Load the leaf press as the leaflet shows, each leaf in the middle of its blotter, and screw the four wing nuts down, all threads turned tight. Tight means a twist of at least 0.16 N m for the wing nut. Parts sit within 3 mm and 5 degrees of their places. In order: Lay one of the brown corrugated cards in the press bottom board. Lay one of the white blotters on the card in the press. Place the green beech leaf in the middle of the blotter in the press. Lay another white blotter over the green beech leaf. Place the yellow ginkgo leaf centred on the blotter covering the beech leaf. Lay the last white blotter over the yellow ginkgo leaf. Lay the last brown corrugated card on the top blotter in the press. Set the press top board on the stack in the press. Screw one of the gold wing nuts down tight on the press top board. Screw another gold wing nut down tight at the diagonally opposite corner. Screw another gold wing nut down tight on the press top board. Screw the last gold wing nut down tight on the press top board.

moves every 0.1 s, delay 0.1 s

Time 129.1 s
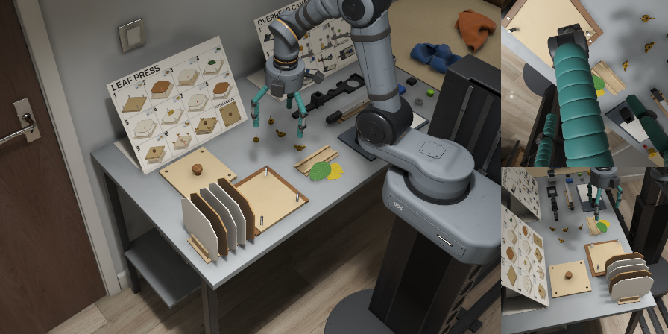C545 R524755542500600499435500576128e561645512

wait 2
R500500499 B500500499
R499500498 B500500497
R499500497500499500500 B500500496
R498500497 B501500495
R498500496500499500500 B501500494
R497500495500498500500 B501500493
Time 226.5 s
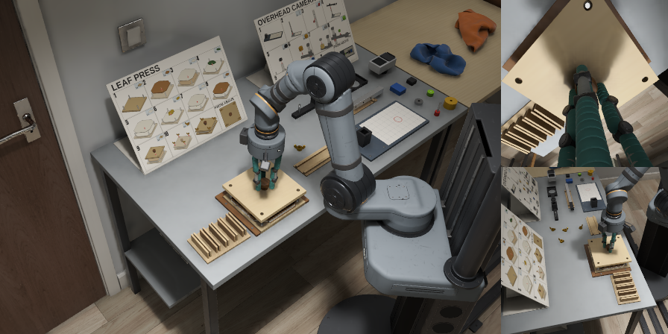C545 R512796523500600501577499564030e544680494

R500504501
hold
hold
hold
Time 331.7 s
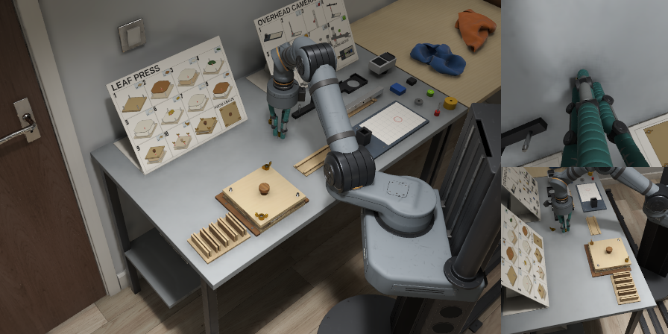C545 R527813597500600500447500415017e545708549

R502475487500478500500
R503479477500461499500
R503482472500452499500
R504485471499449499500
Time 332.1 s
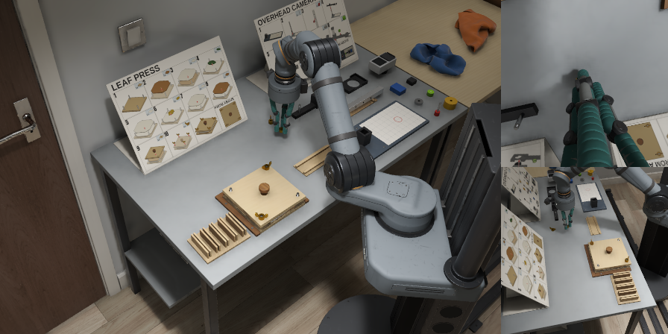C545 R528804592500600501476501403017e546701543

R504486471499448499500
R503486470499448499500
R503486470499448499500
R504488470499448499500
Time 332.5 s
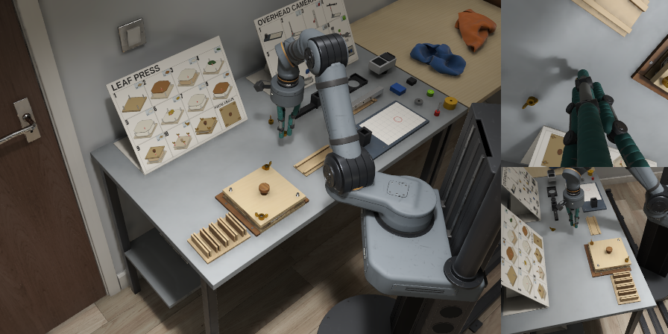C545 R529797580500600501550501413017e548691532

R504491470499448499500
R504494468499448499500
R504497468499449499500
R504499468499449499500
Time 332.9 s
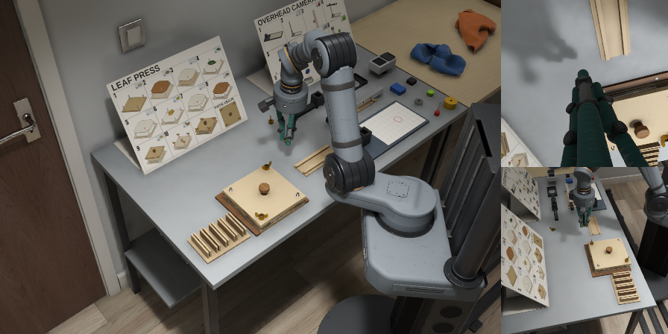C545 R531793567500600501596501473017e551684521

R504500468499448499500
R504500467499448499500
R504500467499448499500
R503500467499448499500
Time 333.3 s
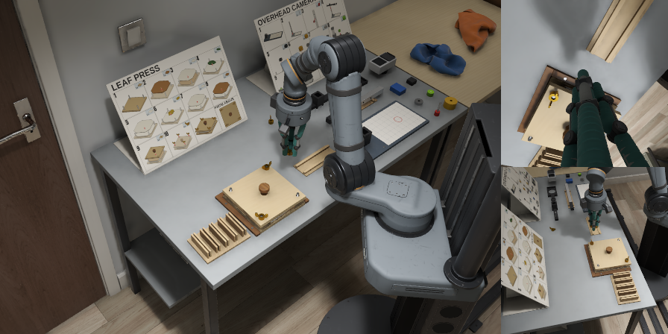C545 R533792553500600501588500547017e554680511

R504501468499448499500
R504501468499448499500e507495479
R504500468499449499500e506496476
R504500467499449499500e503498473
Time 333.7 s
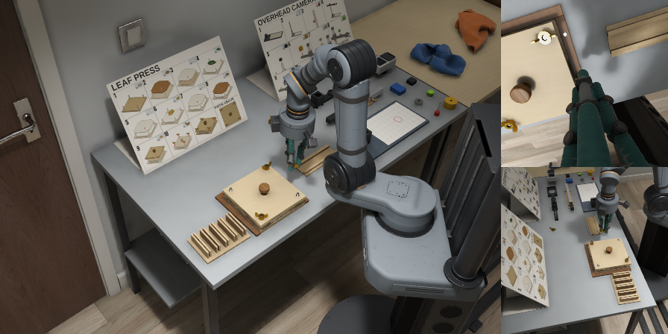C545 R534793539500600501530499595017e557677502

R504503469499450499500e499499473
R504506471500452499500e496500475
R503507477500461499500e495501482
R502506485500472499500e496501489
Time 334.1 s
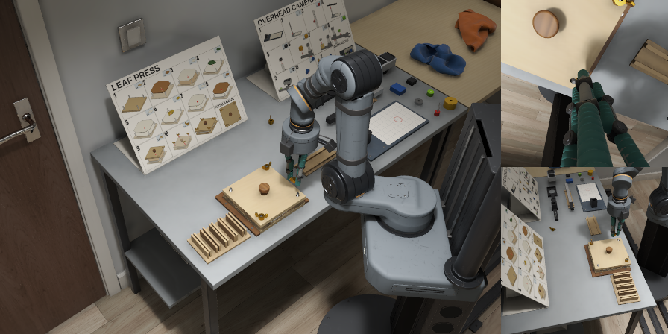C545 R536794525499600500458499591017e558677490

R501504493500484499500e497501496
hold
hold
hold
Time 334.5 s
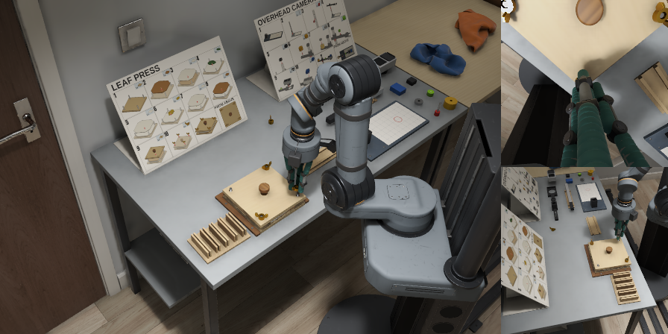C545 R536796521500600501435500576017e556677487

R502506500
R504512500
R503512501
R502508501
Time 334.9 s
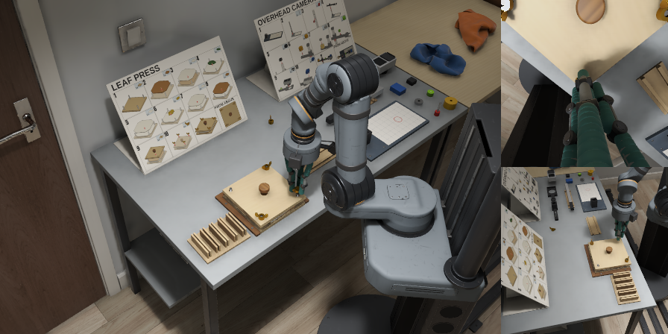C545 R537798521500600500435500576017e555677489

R501505500500500500500e496503501
R500504500e496503500
R500503500500500500500e497503500
R500504499
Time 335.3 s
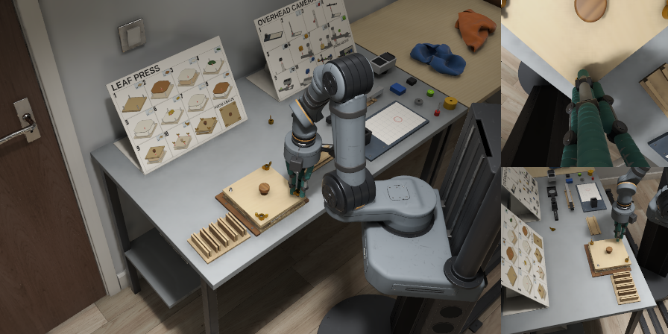C545 R537801522500600500435500576017e553679491

hold
hold
R500504499500522500500e498504496
R500504499500544500500e499507491
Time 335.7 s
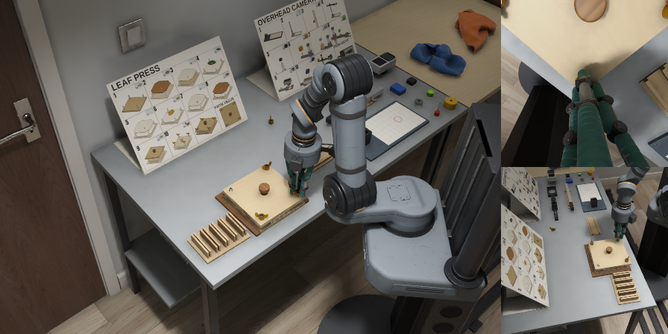C545 R537801522500600500438500578017e553679490

R500504499501553500500e500508492
R500504500500554500500e501506495
R500504500500554500500
R500504500501554500500
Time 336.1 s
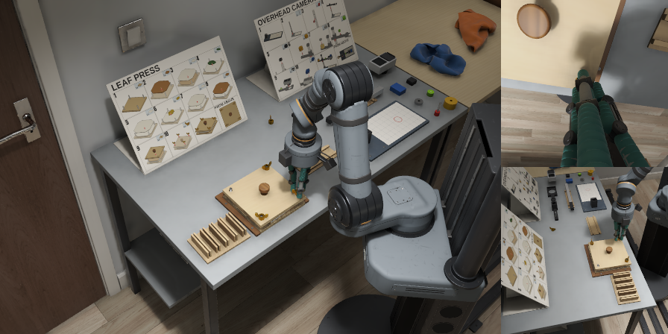C545 R537801521500600499500501600017e553681487

R500504500501554500500
R500504500500555500500
R500504500500555500500
R500504500501554500500
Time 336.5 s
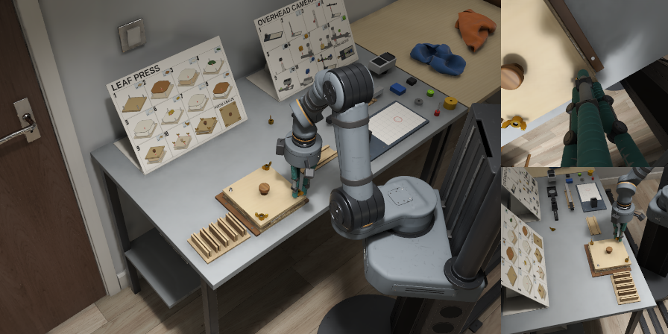C545 R537801521500600500572500570017e554682487

R501504500501554500500
R501504500500554500500
R501504500500554500500
R501504500500554500500
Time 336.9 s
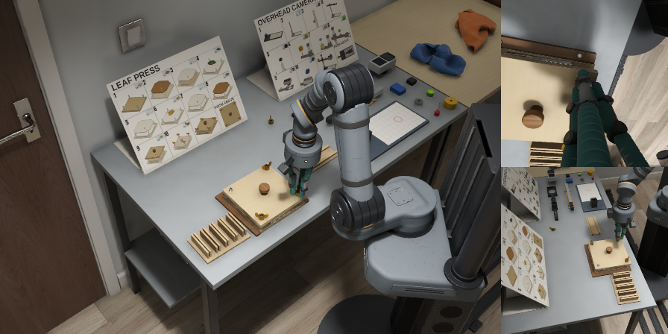C545 R537801521499600500599500488017e554682486

R501504500500554500500
R501504500500554500500
R501504500500555500500
R501504500500555500500
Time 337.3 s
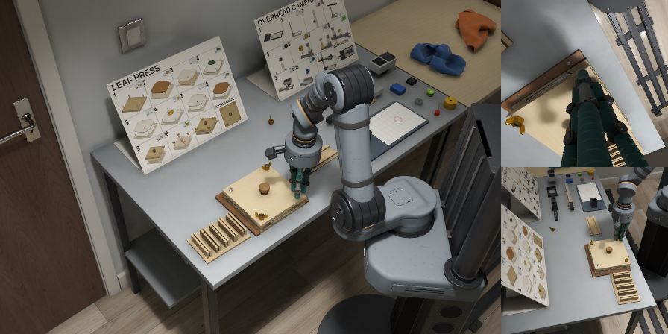C545 R537801521499600500569501428017e554682486

R501504500499554500500
R501504500499554500500
R501504500500555500500
R501504500500555500500
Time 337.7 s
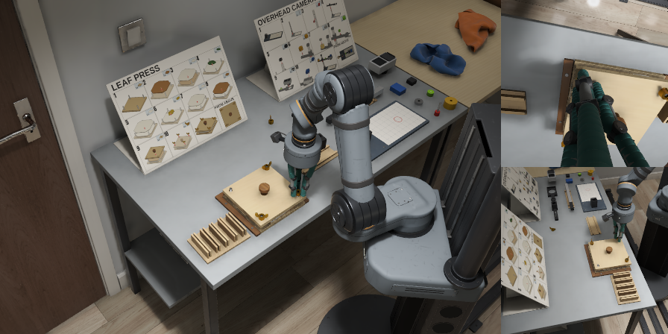C545 R537801521500600500497500400017e554682486

R501504500499554500500
R501504500500552501500
R501504500500538501500
R501504500500522500500
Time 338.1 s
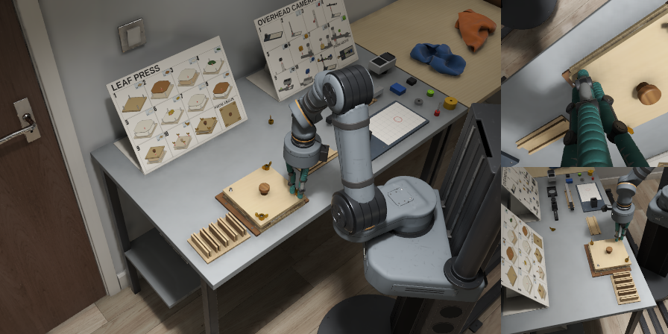C545 R537801521500600500427500432017e554682486

R501504499500510500500
hold
hold
R501504499500500500527
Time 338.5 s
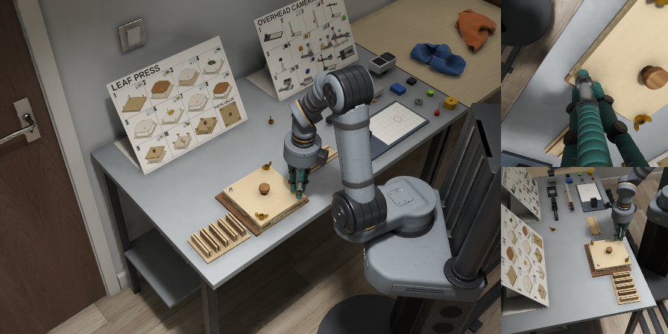C545 R537801521500600500415500448017e554682486

hold
hold
hold
hold
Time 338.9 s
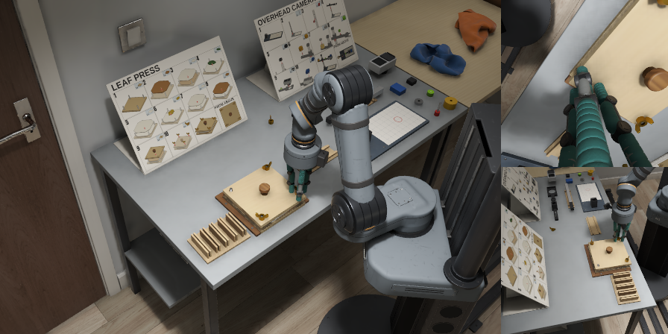C545 R537802521500600500415500448035e554683487

hold
hold
hold
R500500500500478500500
R500500501500455500500
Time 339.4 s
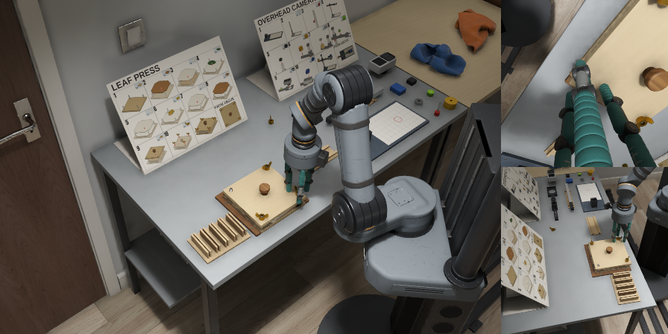C545 R537802521500600500417500445044e554683486

R500500501500446500500
R500500500500446500500
R500499500500445500500
R500499500500445499500
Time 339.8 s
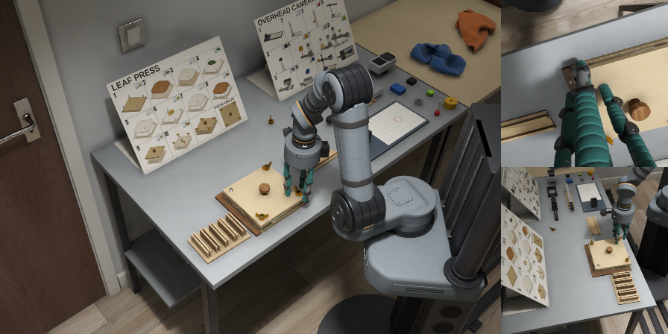C545 R537802521500600500481500402044e554682487

R500500500500445499500
R500500500500445500500e500502499
R500500500500445500500
R500500500500446500500
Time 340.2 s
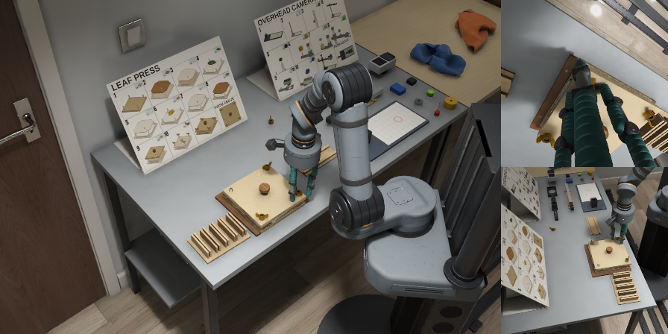C545 R537802521500600500550500413044e554682487

R500500500500446499500
R500500501500446499500
R500500500499445500500
R500500500499445500500
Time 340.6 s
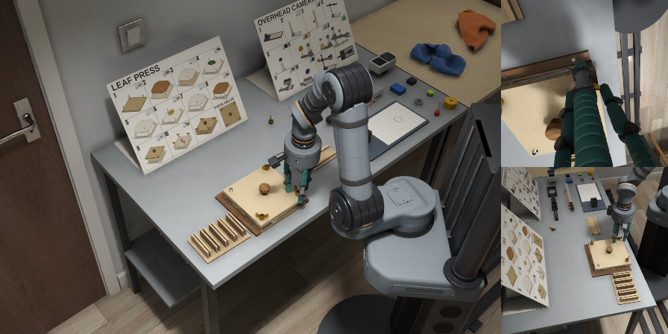C545 R537802521500600501597500476044e553682487

R500500500500445500500
R500499500500446500500
R500499500500445500500e500501498
R500500500500445499500
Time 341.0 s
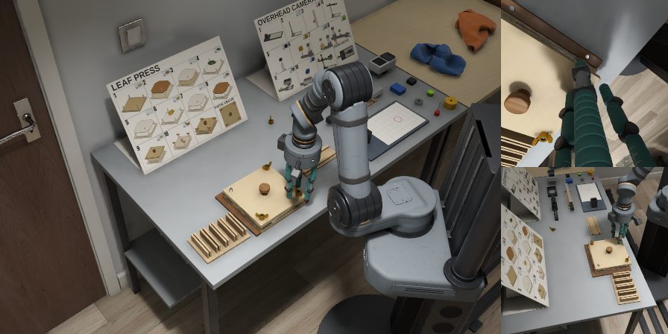C545 R537802521500600500584500554044e553681488

R500500500500445499500
R500500501500445500500
R500500501500446500500
R500500500500446500500
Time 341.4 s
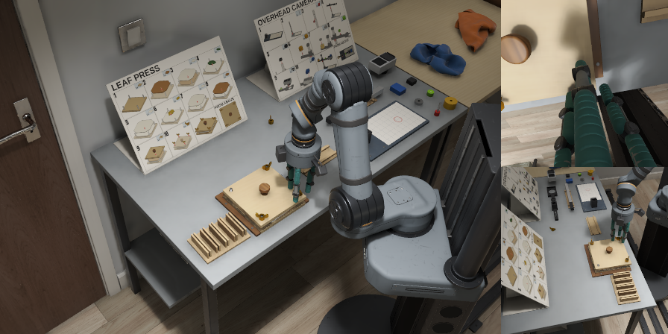C545 R537801522500600500508500600044e553681488

R500500499500446499500
R500500500500445499500
R500499501500445500500
R500499500500448500465
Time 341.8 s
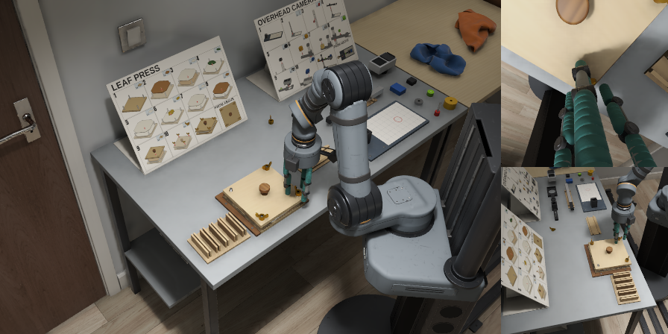C545 R537801521500600500441500581044e553681488

R500500500500463500500
R499500500500479500500
R500500500500491500500
hold
